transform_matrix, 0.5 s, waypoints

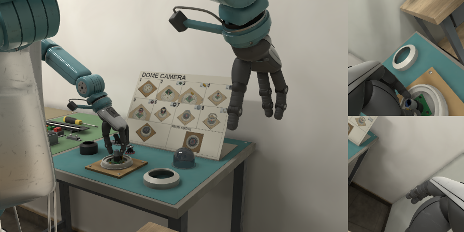R 313 -473 274, 0 0 -100, 100 0 0, 96, tips 15 -12 123, 21 106 124, 4 106 125. L 412 67 52, 0 1 -100, -32 95 1, 11, tips 16 -28 125, 15 -65 125, 7 -42 73. Base. Camera -136 -744 392, 68 69 -23, 71 -70 1
right matrix: 0.000 1.000 0.000 0.313 1.000 0.000 0.001 -0.473 0.001 0.000 -1.000 0.274; gripper: 0.096; thumb: 0.015 -0.012 0.123; index: 0.021 0.106 0.124; middle: 0.004 0.106 0.125
left matrix: -0.948 -0.320 0.000 0.412 -0.320 0.948 0.008 0.067 -0.002 0.007 -1.000 0.052; gripper: 0.011; thumb: 0.016 -0.028 0.125; index: 0.015 -0.065 0.125; middle: 0.007 -0.042 0.073
base: 0.000 0.000 0.000

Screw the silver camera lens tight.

right matrix: -0.001 1.000 0.000 0.313 1.000 0.001 0.001 -0.473 0.001 0.000 -1.000 0.274
left matrix: -0.431 -0.902 -0.001 0.413 -0.902 0.431 0.008 0.067 -0.007 0.004 -1.000 0.052; thumb: 0.015 -0.027 0.125; middle: 0.006 -0.043 0.074
